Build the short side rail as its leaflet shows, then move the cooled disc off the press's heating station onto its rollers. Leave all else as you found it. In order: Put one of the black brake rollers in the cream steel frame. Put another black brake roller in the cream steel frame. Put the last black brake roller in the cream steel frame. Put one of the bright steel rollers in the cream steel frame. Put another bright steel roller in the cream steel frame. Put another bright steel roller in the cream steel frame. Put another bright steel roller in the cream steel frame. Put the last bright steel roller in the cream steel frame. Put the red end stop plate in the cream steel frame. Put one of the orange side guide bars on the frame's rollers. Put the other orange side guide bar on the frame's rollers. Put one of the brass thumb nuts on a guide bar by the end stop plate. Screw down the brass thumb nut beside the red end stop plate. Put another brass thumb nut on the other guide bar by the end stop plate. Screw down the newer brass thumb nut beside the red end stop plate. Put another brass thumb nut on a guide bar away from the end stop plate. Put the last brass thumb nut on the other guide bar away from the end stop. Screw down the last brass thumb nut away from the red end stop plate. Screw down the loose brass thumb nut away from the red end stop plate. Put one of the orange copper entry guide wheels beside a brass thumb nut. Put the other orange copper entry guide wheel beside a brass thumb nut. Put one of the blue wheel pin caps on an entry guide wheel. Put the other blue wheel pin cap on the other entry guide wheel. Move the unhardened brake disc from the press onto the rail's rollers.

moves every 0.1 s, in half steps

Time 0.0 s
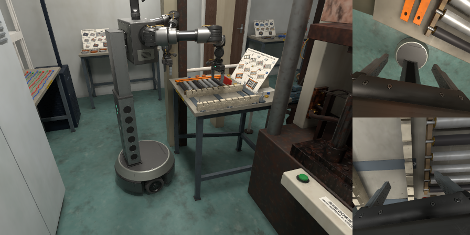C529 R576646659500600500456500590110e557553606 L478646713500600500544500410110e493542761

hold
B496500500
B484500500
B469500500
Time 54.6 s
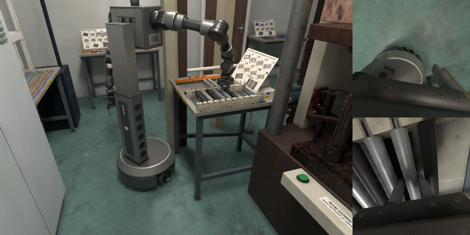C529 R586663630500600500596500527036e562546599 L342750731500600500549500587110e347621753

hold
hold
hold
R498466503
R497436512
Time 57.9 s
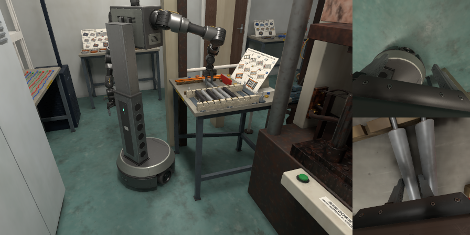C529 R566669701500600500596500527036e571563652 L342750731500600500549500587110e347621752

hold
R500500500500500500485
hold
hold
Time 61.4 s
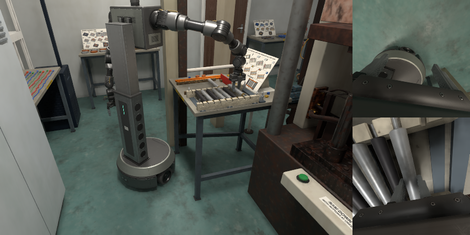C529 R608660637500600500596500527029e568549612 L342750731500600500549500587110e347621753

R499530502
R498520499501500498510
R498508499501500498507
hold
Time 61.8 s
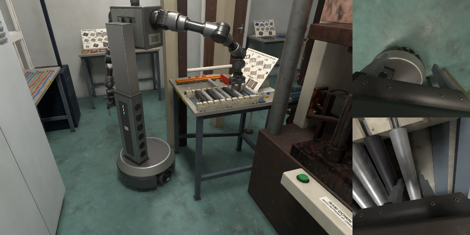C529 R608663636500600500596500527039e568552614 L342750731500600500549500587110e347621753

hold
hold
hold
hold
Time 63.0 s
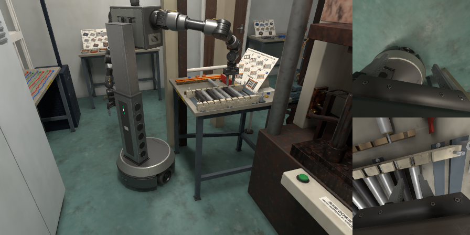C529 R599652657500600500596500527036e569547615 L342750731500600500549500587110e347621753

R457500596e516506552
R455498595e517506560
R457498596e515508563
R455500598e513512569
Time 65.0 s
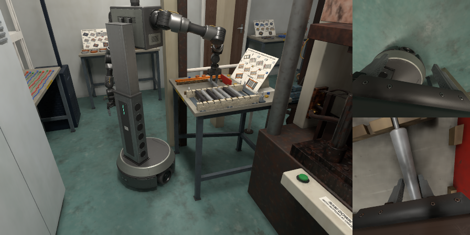C529 R577669704500600500596500527036e571562655 L342750731500600500549500587110e347621753

R500510500
hold
hold
R500498500500500500485
hold
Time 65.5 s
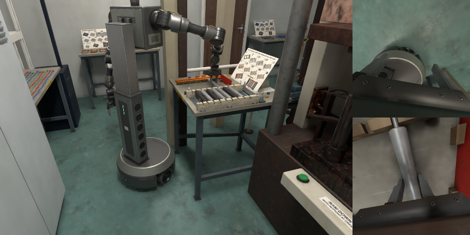C529 R577669704500600500596500527036e571563655 L342750731500600500549500587110e347621753

hold
R500500500
hold
hold
R500462500
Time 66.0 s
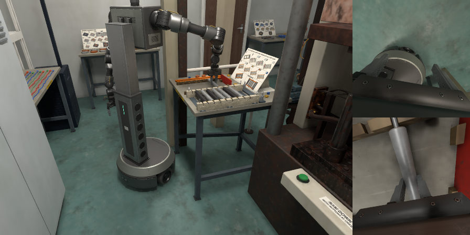C529 R577669704500600500596500527029e571563655 L342750731500600500549500587110e347621753

R502426497
R515414478
R526426455
R544454431
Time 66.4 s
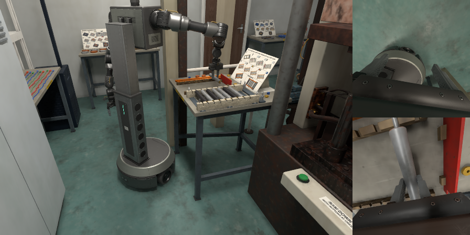C529 R580655699500600500596500527029e574554647 L342750731500600500549500587110e347621753

R556480414
R562496405e497482430
R562498402e494480433
R561498403e493484439
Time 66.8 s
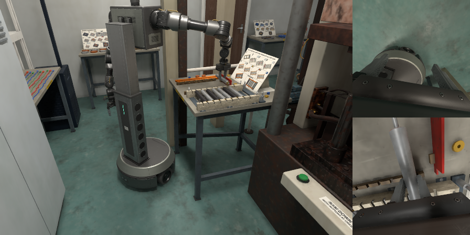C529 R592652681499600500596501527029e573550633 L342750731500600500549500587110e348621752

R561498403e491488446
R560496405e491490453
R561498403e491492460
R561498406e495496472
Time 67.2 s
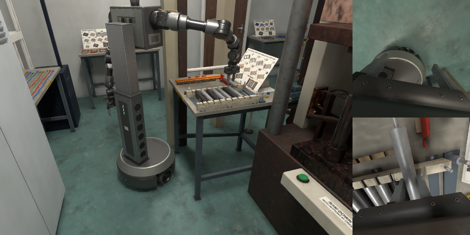C529 R605652661499600500596500527029e572548623 L342750731500600500549500587110e347621753

R561498403
R561498403
R556498410
R535496444
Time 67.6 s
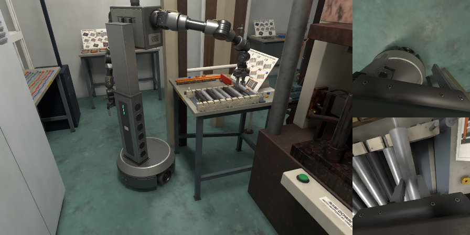C529 R618653641499600500596501527029e571549621 L342750731500600500549500587110e347621753

R513496480
hold
hold
hold
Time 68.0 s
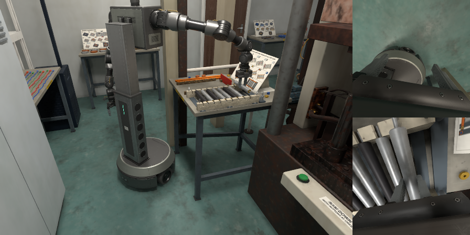C529 R620653639500600500596500527029e571549621 L342750731500600500549500587110e347621753

hold
R499514502
R498532503
R498540503
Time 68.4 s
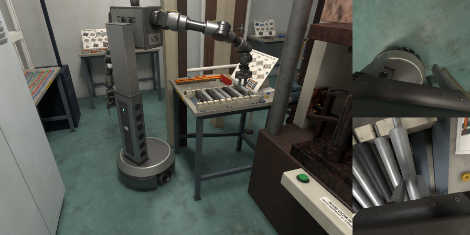C529 R620656639500600500596500527029e571551622 L342750731500600500549500587110e347621753

R499538502
R500530500
R498522499500500500510
R498510499500500500507
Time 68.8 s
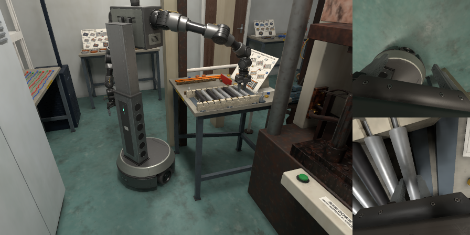C529 R620663639499600500596501527029e571556626 L342750731500600500549500587110e347621753

hold
hold
hold
hold
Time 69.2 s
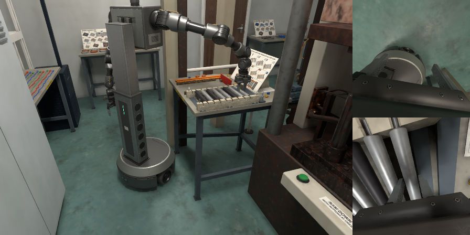C529 R619663639500600500596500527036e571556626 L342750731500600500549500587110e347621753

R500464500
R499428504500500500490
R494418523
R487430547
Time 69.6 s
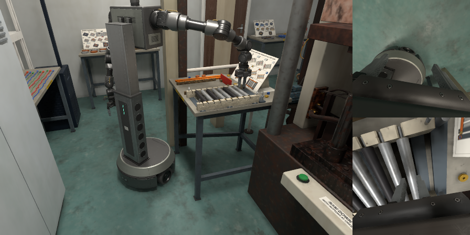C529 R619650642500600500596500527026e571549621 L342750731500600500549500587110e347621753

R484458576
R484484595500500500500
R481498606
R480500607
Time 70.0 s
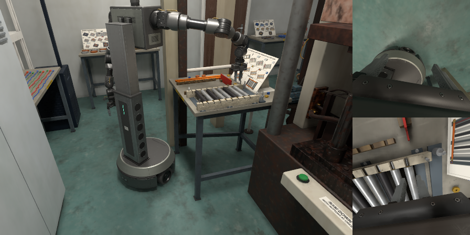C529 R615647662500600500596500527026e573547627 L342750731500600500549500587110e347621753

R478500608
R478500608
R479500606
R479500606
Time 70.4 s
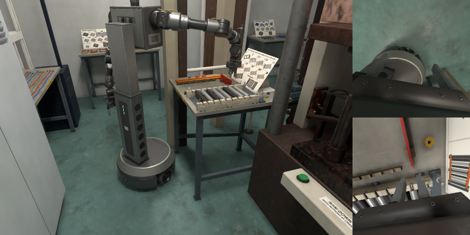C529 R610647684500600500596500527026e574549642 L342750731500600500549500587110e347621753

R479500606
R480498607
R481498606
R479498602
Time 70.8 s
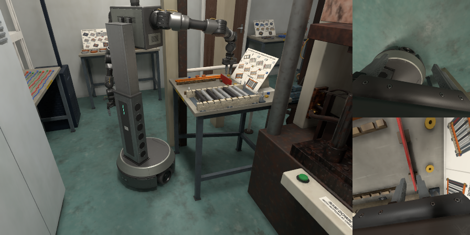C529 R606646706500600500596500527026e573551660 L342750731500600500549500587110e347621753

R485500565
hold
R501500498
hold
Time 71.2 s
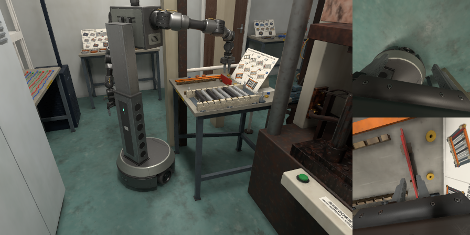C529 R604646711500600500596500527026e572551667 L342750731500600500549500587110e347621753

hold
hold
hold
R499500502
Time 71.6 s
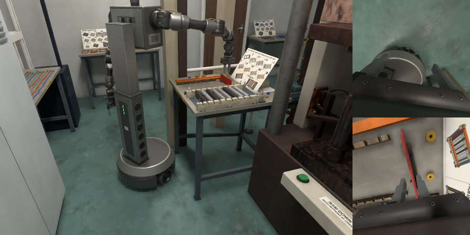C529 R604646712500600500596500527026e572551667 L342750731500600500549500587110e347621753

hold
R500500500
hold
hold
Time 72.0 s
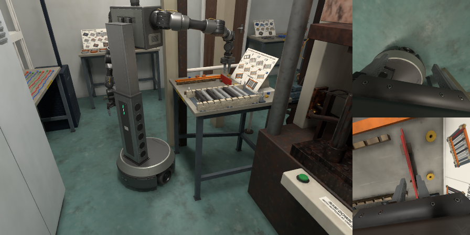C529 R604647712500600500596500527026e572551667 L342750731500600500549500587110e347621753

R499524502
R500548500
R499564497
R501564498
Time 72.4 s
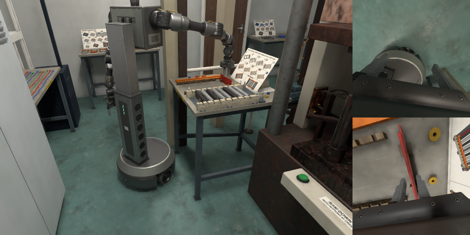C529 R604656712500600500596500527026e570556670 L342750731500600500549500587110e347621753

R500550500
R500528500
R500510500
hold
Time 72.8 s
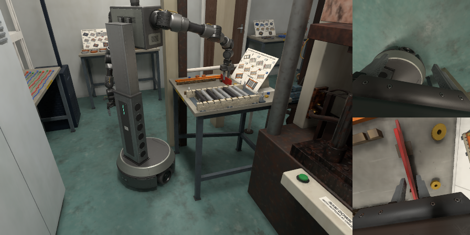C529 R604662712500600500596500527026e568561673 L342750731500600500549500587110e347621753

hold
R500500500500502500474
hold
hold
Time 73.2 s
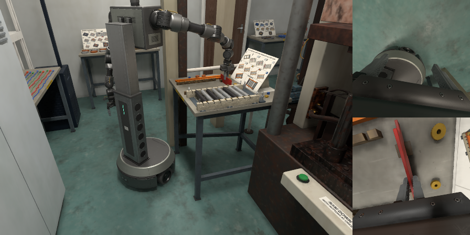C529 R604662712500600500597500526006e568561673 L342750731500600500549500587110e347621753

hold
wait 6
R501500498
hold
hold
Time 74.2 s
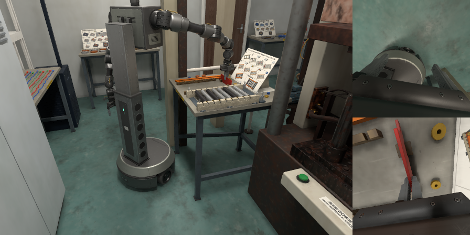C529 R604662712500600500596500526006e568561674 L342750731500600500549500587110e347621753

R501462498
R499424497
R492400490
R478404475
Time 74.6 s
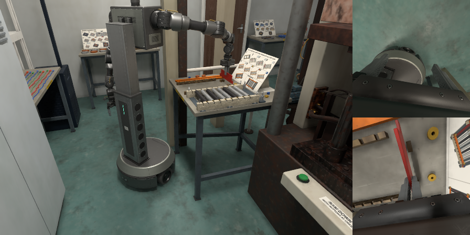C529 R604648710500600500597500526006e571554667 L342750731500600500549500587110e347621753

R458428448e523450405
R442462425e515468389
R432486408e506484384
R430492407e497490387
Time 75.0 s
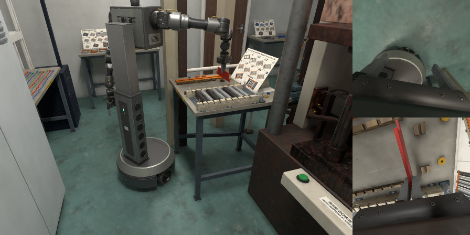C529 R592642694500600500596499526006e575547645 L342750731500600500549500587110e347621753

R429494406e491492392
R428494410e485494401
R425498408e480494404
R427496407e476488407
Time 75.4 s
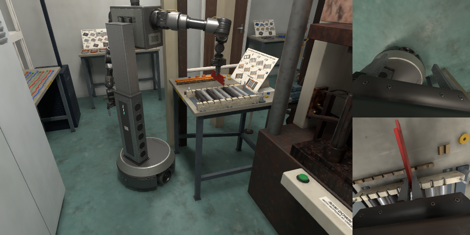C529 R578641675500600500596500526006e572545624 L342750731500600500549500587110e348621752

R429496408
R431496410
R429496408
R427496407
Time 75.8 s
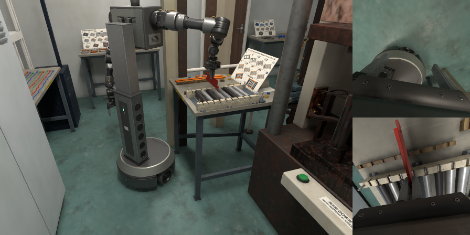C529 R564642656500600500596500526006e566543605 L342750731500600500549500587110e347621753

R429496408
R429496408
R429496408
R429496408
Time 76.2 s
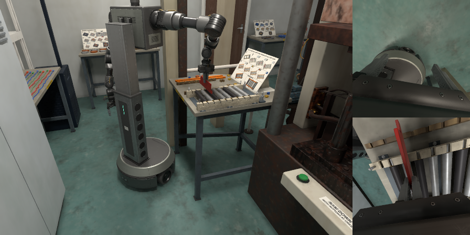C529 R549642637500600500596500526006e555538588 L342750731500600500549500587110e347621753

R431494410e431464424
R431496412e429464430
R437510421e441474445
R448522434
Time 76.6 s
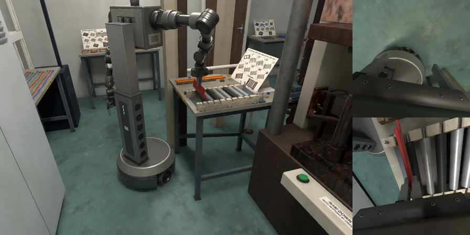C529 R536644619500600500596500526006e542531574 L341750731500600500549500587110e347621753

R470516458
hold
R500496500
hold
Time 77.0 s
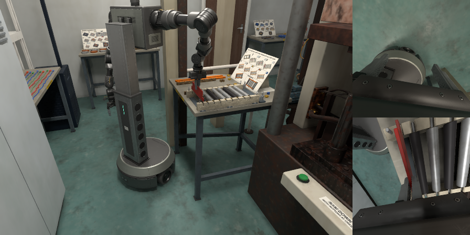C529 R534645616500600500596500526006e539530572 L342750731500600500549500587110e347621753

hold
hold
R499510502500498500500
R499524502
